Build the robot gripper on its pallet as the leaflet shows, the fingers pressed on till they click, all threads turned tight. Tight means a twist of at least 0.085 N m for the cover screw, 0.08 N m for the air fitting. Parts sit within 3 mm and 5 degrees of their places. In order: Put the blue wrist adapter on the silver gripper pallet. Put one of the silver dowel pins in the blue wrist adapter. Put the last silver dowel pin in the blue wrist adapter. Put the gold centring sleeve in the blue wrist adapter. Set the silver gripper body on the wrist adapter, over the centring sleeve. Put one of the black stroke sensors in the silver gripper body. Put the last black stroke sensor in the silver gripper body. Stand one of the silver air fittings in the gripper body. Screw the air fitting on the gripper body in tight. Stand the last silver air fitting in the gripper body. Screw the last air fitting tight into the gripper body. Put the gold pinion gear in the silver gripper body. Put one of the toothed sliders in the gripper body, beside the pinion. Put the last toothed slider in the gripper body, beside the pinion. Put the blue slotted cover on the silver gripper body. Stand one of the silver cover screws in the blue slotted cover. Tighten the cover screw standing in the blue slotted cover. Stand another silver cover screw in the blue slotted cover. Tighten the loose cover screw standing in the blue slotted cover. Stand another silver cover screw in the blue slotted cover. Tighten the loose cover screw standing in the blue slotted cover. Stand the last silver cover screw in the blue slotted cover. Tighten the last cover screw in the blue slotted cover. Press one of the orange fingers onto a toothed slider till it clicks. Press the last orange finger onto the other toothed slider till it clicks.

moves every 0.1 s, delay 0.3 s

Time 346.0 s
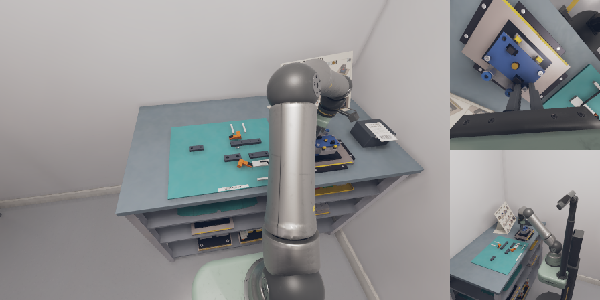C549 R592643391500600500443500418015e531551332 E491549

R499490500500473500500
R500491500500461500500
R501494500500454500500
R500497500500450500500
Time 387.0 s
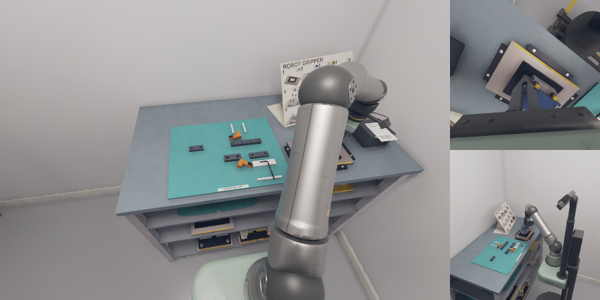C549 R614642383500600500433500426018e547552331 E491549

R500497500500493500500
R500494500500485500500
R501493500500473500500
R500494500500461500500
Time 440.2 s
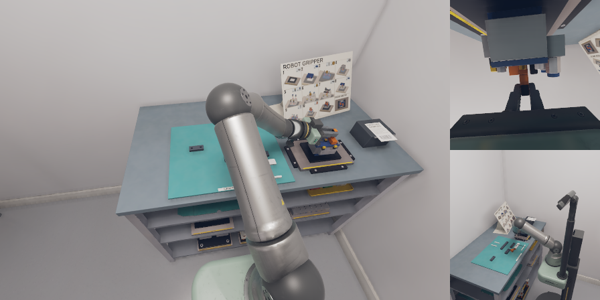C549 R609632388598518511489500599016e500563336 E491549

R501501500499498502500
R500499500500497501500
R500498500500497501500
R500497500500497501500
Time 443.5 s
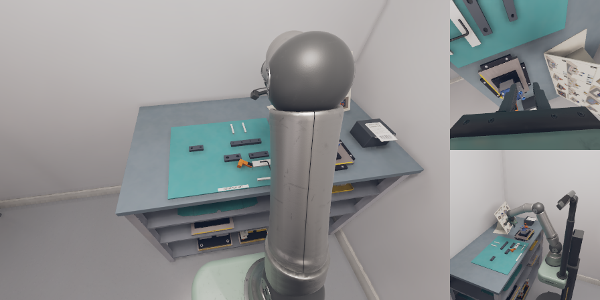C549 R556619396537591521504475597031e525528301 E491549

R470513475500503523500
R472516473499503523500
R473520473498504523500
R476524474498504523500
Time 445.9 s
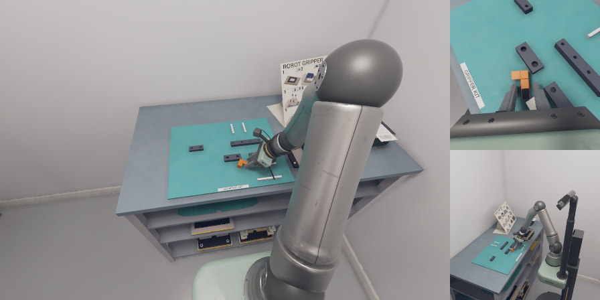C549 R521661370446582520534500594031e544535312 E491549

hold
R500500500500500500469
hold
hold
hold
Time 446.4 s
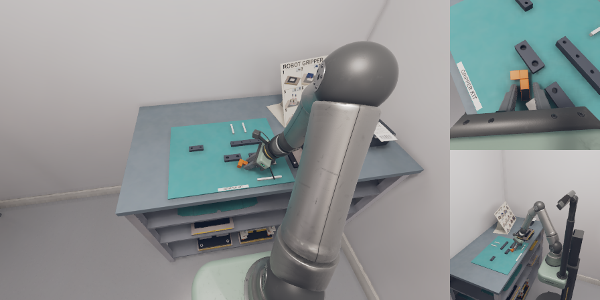C549 R521661370446582520534500594031e544536313 E491549

R499497500
R500492500
R500488500
R500485500
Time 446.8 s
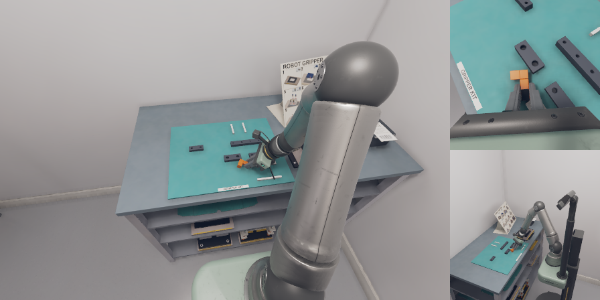C549 R521661370446582520534500594016e544535312 E491549

R500487500
R500494500
hold
hold
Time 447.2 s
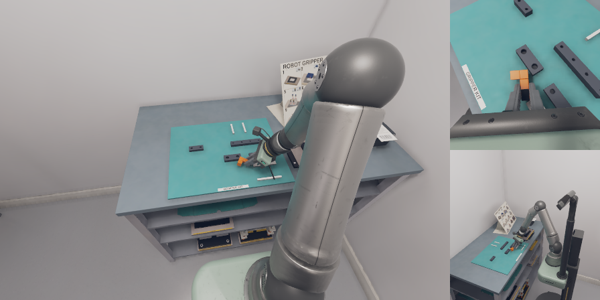C549 R521656370447582520534500594016e542532308 E491549

hold
R500495500496500491500
R500491500493500483500
R499490500493500480500
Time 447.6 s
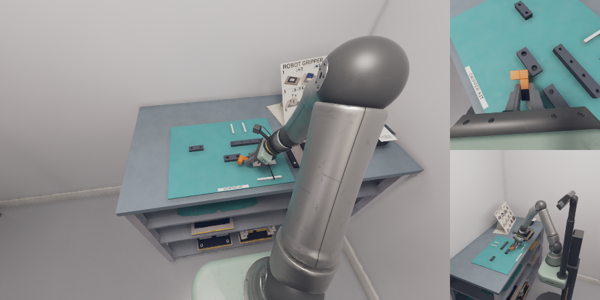C549 R521655370446582520534500594016e542532308 E491549

R500491500493500479500
R500491500492500479500
R499491500492500479500
R499491500493500479500
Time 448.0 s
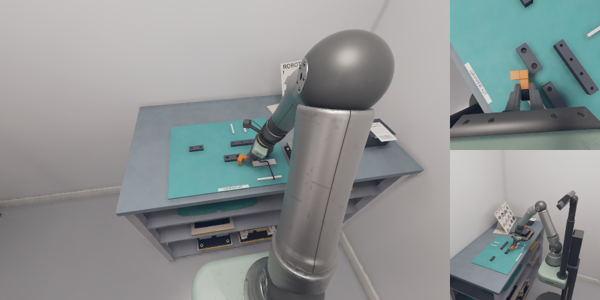C549 R521651370475596509534500594016e530529303 E491549

R499491499493500479500
R499492498492500479500
R499492498492500479500
R498493496493500479500
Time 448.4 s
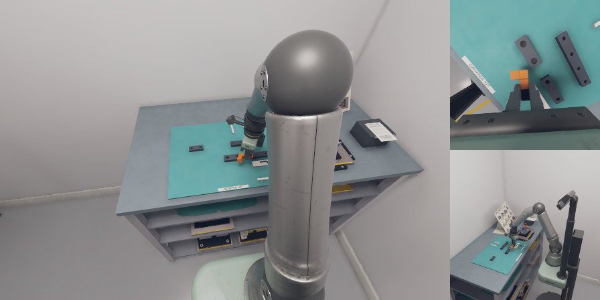C549 R520647370506600497534500594016e518529302 E491549

R496495495493500480500e468512507
R496499495492500480500
R496504495492500479500
R497507495492500479500
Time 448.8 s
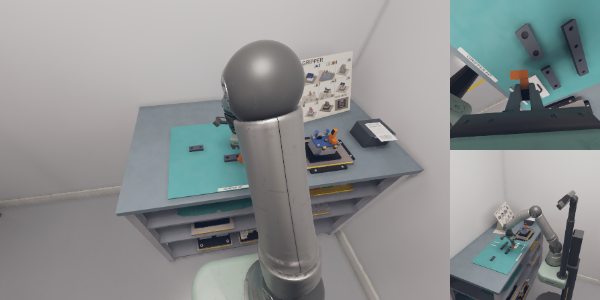C549 R519644368536592487535500594016e506533304 E491549

R497508496492500480500
R499509498493500480500
R500509499493500480500
R500509499493500480500
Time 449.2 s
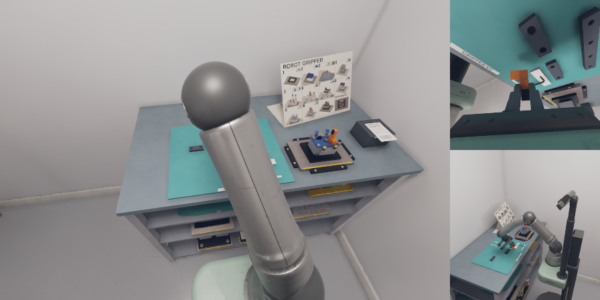C549 R518647366559577477535501594016e491543310 E491549

R499509500493500480500
R499510500494500483500
R500511500495499488500
R501510499497500494500
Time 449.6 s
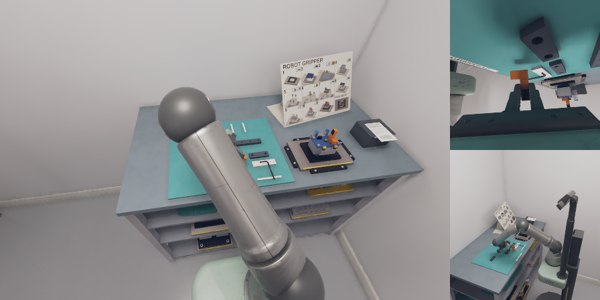C549 R518651366581550470535500594016e479558317 E491549

R500508500499500498500
R500505500
hold
hold
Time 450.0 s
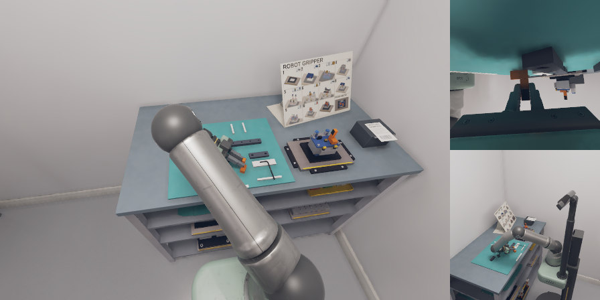C549 R518655366585541468535500594016e474567320 E491549

R500502500500500501510
R500502500500500501507
hold
hold
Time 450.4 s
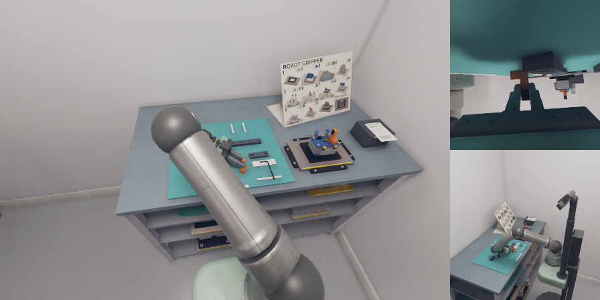C549 R518655366586541468535500594024e474567321 E491549

R498496501
R493488503
R490483504501500503500
R491483503503500508500
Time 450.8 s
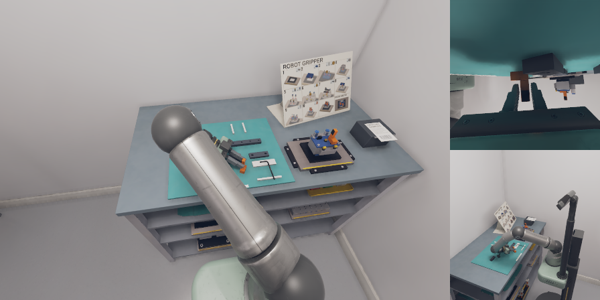C549 R517654366585541468535500594023e474567320 E491549

R495487501505500513500
R499491500506500517500
R500494501507500519500
R500494500508500520500
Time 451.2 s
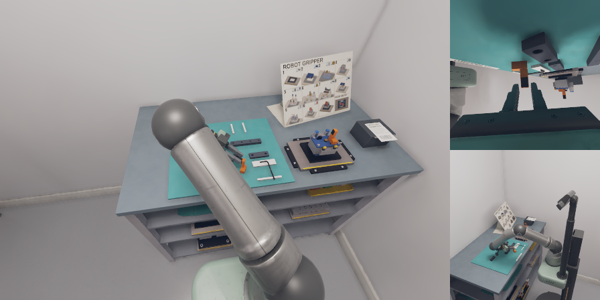C549 R514648367580552470535500594023e478558317 E491549

R500494500507500520500e526470483
R500494500507500520500
R500495500507500520508
R502494499507500520500
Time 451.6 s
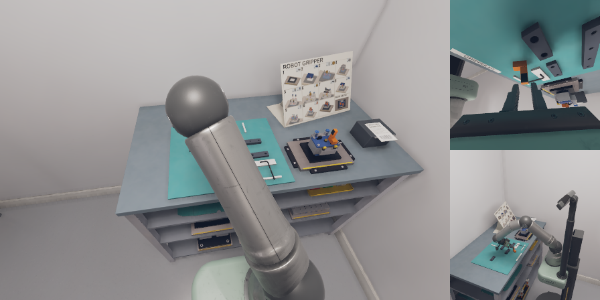C549 R514645367558579479534500594023e490544310 E491549

R502494499507500520500
R502495499507500520500
R503497499507500520500
R505498499508501520500
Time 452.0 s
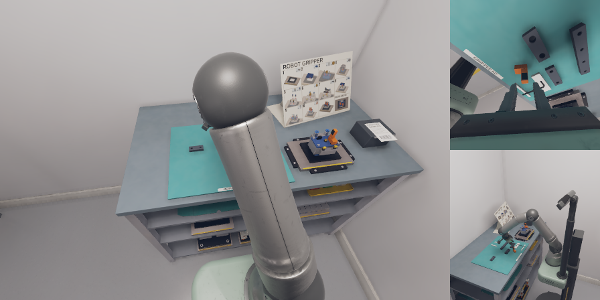C549 R514643367535593487534500594031e503534303 E491549

R505502499507501517500
R503509499504500512500
R501510499502500507500
R501505500
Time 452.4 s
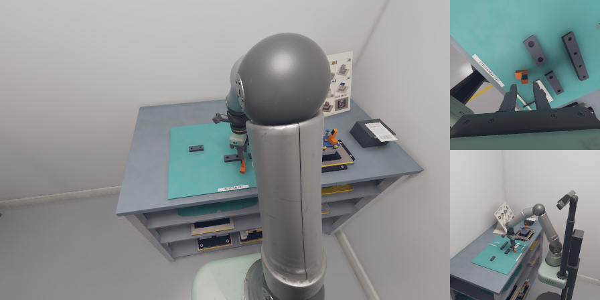C549 R516643367505600499535500594031e516528297 E491549

hold
hold
hold
R500508499
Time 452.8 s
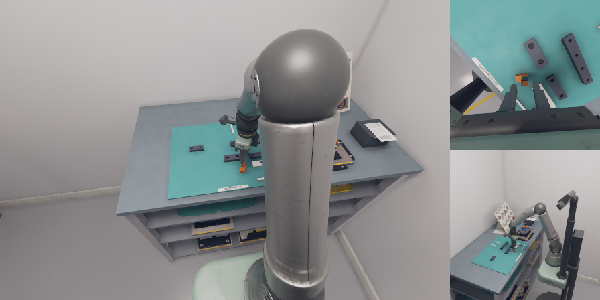C549 R517645366501600500535500594031e518528297 E491549

R500515500500500501500
R500516500
R500514500
R500512500
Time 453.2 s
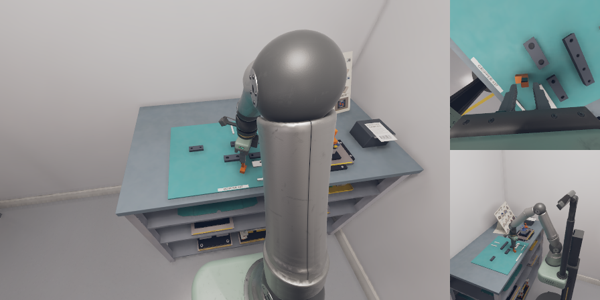C549 R517648366500600499535500594031e517529299 E491549

R500509500
hold
R500501500
R500501500500500500469
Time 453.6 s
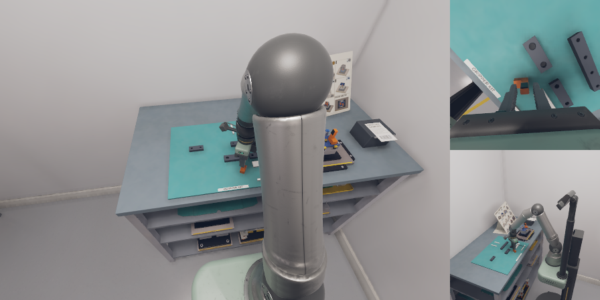C549 R517653366500600500535500594031e516530303 E491549

hold
hold
hold
R500499500
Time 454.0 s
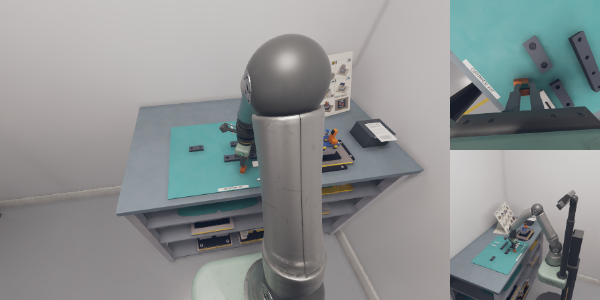C549 R517654366500600500535500594016e516530303 E491549

R500494500
R500489500
R500486500
R500485500
R500490500
hold
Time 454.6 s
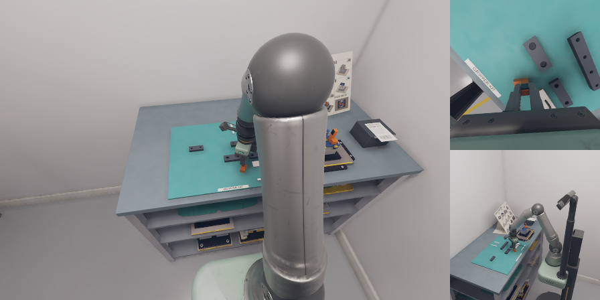C549 R517650366500600500535500594016e517529300 E491549

hold
hold
R501487500500507500500
R502472501500515500500
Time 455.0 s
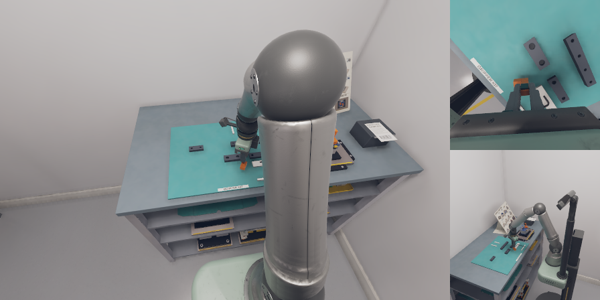C549 R517647366500600500535500594016e518528299 E491549

R507462501500523500500
R513459503500531500500
R521461506499535500500
R529465508499536500500
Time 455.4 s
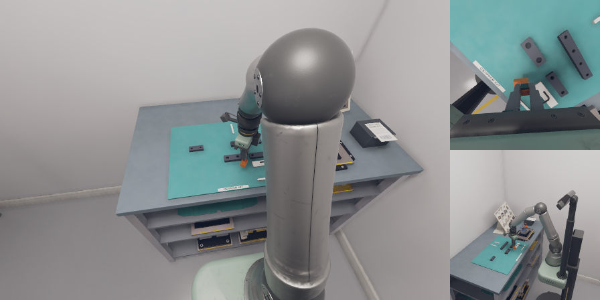C549 R518637366500600500554500584016e520526293 E491549

R537472510500537499500
R543479510500538499500
R546487511500538500500e500504511
R547492512500537500500
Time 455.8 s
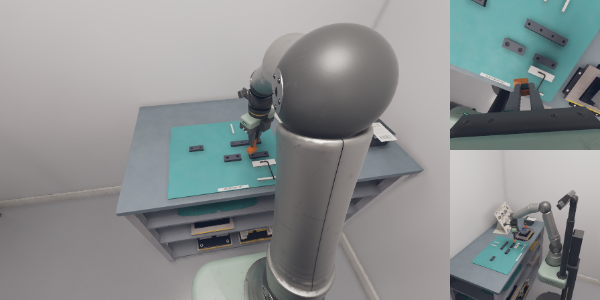C549 R528622369500600499587501550016e523524288 E491549

R547495512500537499500
R548497512500537499500
R548499512500537500500
R548500512500537500500
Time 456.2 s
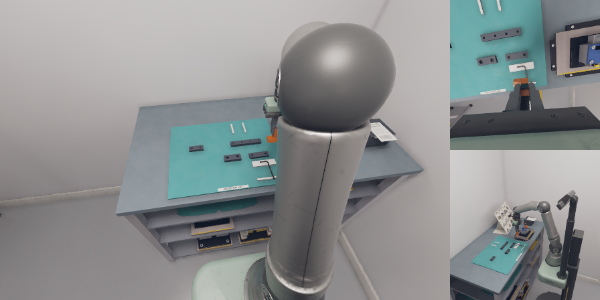C549 R549617374500600499600500494016e523526295 E491549

R548502512500537499500
R547503512500537499500
R546505512501536499500
R545506511501534499500
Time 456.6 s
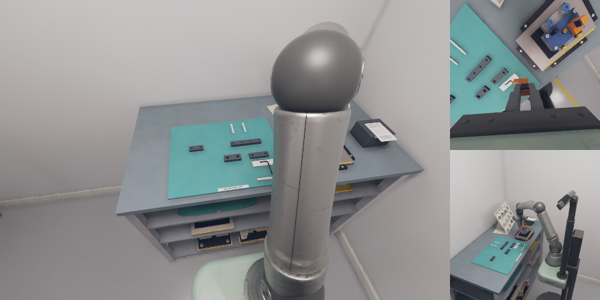C549 R570616379500600499580500440016e526532308 E491549

R539507509500530500500
R533509508500524500500
R525513506500517499500
R516515504501510499500e505513514
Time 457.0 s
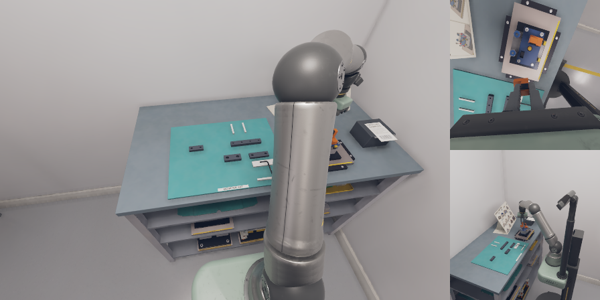C549 R592619385500600499533499406016e532540321 E491549

R508514502501505500500
R502512501500501500500
R500507500
hold
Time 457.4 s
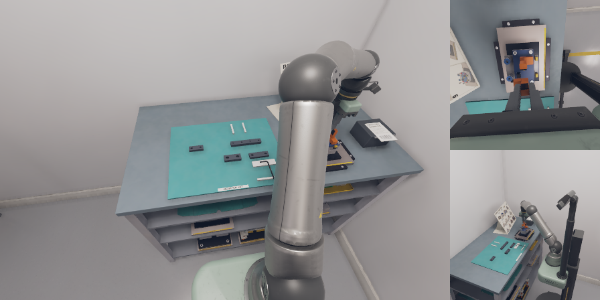C549 R599624386500600499516499401016e535546327 E491549

hold
hold
R500503500
R500507500
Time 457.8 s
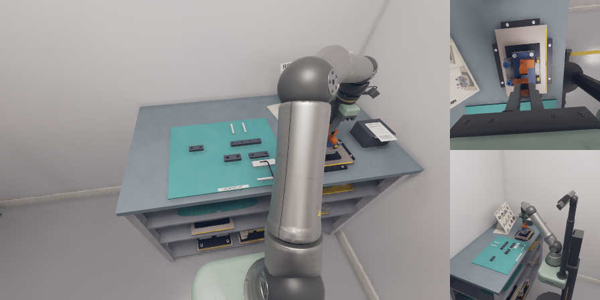C549 R600627387500600499515499401016e535547328 E491549

R499508500499501500500
R499507500
R500506500
R500505500
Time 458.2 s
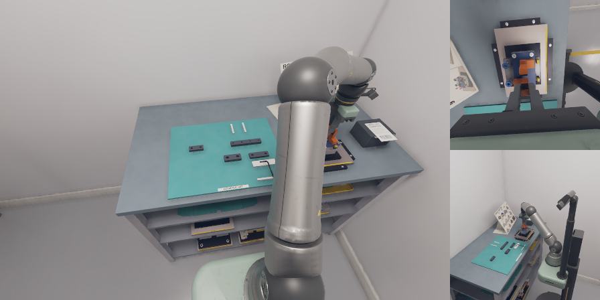C549 R599629387500600498514498401016e535547328 E491549

R500504500
R500504500
hold
hold
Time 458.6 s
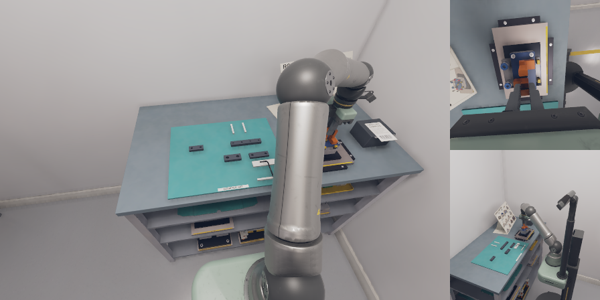C549 R599631387500600498515498401016e535548329 E491549

hold
R499501500
R498502500
hold
R499502500
R499503499
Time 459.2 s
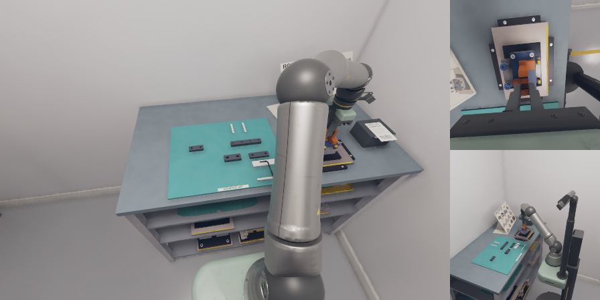C549 R599632387500600498514498401016e535548329 E491549

R499504500
R500504500
R500506500
R500508500
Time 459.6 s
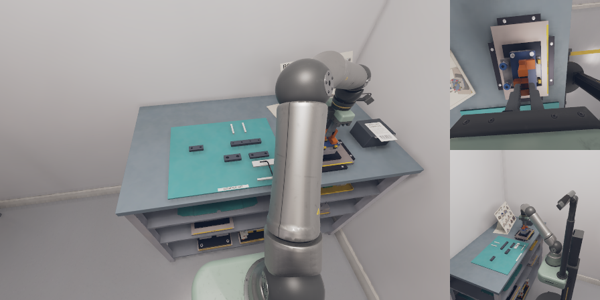C549 R599633386500600498514498401016e534548329 E491549

R500510500
hold
hold
R499506500
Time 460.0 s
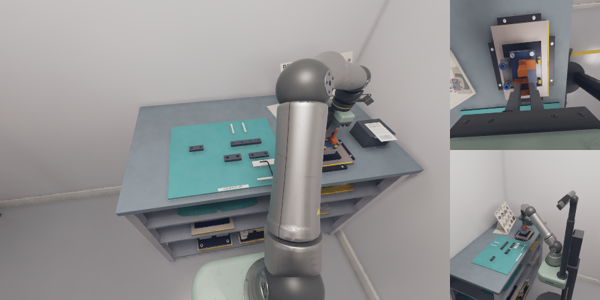C549 R599634387500600499515499401016e535548330 E491549

R499503500
R500500500
R500499500
R500497500
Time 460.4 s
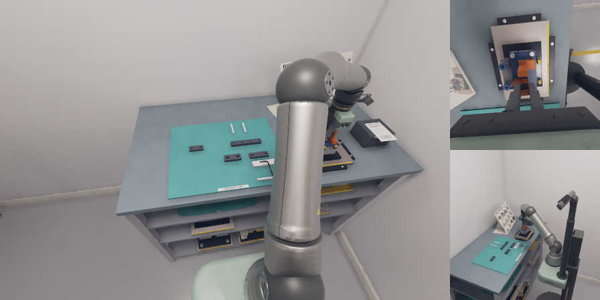C549 R599633387500600499515499401016e535548329 E491549

hold
R500497500
hold
hold
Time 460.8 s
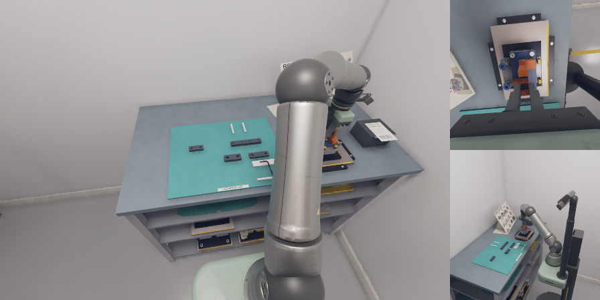C549 R599633386500600498515498401016e535548329 E491549

R500498500
R500500500500500500510
R500500500500500500507
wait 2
R500499500
R500489500
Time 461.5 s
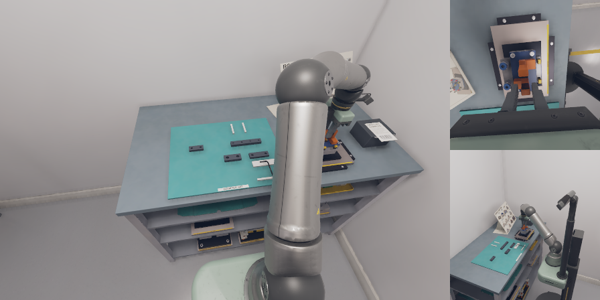C549 R599633387500600498515498401023e535548329 E491549

R500478500
R500469499
R499463500
R499457499501500500500
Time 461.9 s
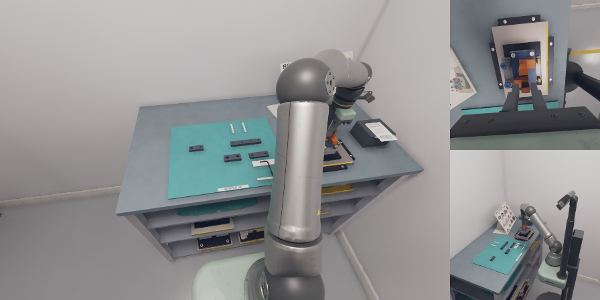C549 R599628387500600498515498401023e535547328 E491549

R499451497501500500540e499489488
R498450494500500500540
R495453491500500500540
R493461484500500500540
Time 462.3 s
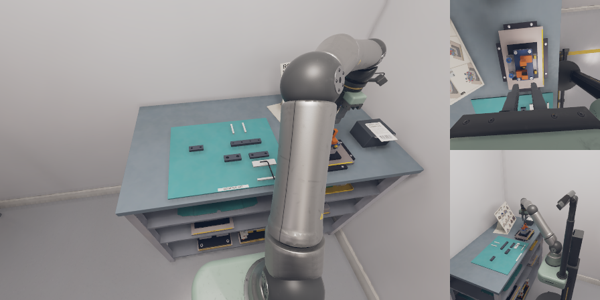C549 R598606386500600499515499401049e535542323 E491549

R490473477500500500536
R489489475
R490500476
R492508483
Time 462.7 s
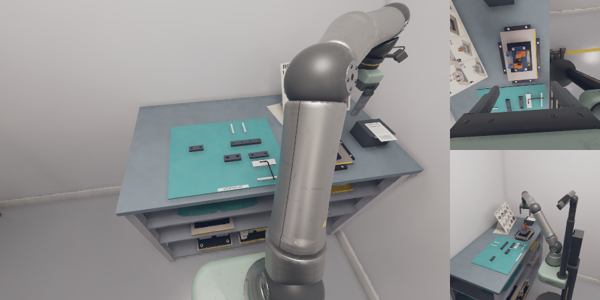C549 R595592378501600500515499401110e533535314 E491549

R495511491
R498508496
hold
hold
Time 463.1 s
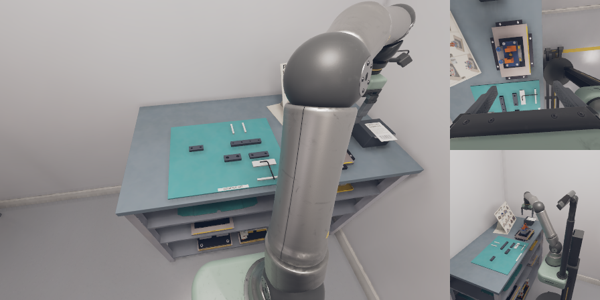C549 R592595371500600500514499401110e530531306 E491549

hold
hold
hold
hold
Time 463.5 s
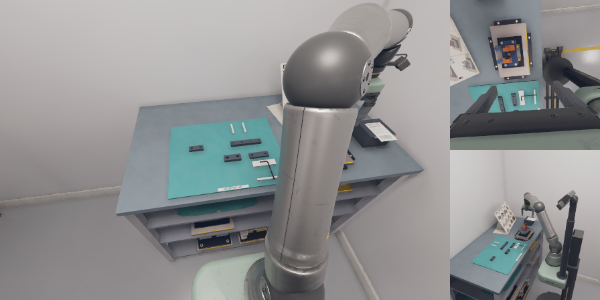C549 R592595371500600499514499401110e529531306 E491549

hold
hold
hold
hold
